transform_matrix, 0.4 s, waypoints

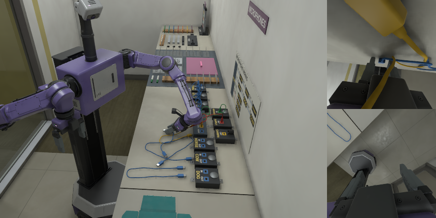R 346 -429 290, 0 0 -100, 0 -100 0, 94. L 451 139 21, -73 -8 -68, 11 -99 0, 34. Base. Camera 1071 -911 951, -44 71 -54, 85 53 0
right matrix: 1.000 0.001 0.002 0.346 0.001 -1.000 -0.001 -0.429 0.002 0.001 -1.000 0.290; gripper: 0.094
left matrix: 0.679 0.109 -0.726 0.451 0.073 -0.994 -0.080 0.139 -0.730 0.001 -0.683 0.021; gripper: 0.034
base: 0.000 0.000 0.000

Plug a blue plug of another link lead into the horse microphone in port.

right matrix: 1.000 0.001 0.002 0.346 0.001 -1.000 0.000 -0.428 0.002 0.000 -1.000 0.290
left matrix: 0.680 0.109 -0.725 0.451 0.074 -0.994 -0.080 0.139 -0.730 0.001 -0.684 0.021; gripper: 0.000
